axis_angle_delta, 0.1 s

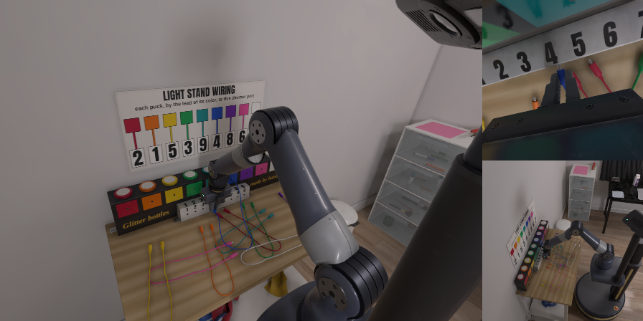R 628 33 40, 22 1 -98, 0 -100 -1, 11. Base. Camera -84 386 712, 73 -49 -49, -53 -85 5

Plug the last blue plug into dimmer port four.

position: 0.6 0.0 0.0; gripper: 0.0
base: 0.0 0.0 0.0
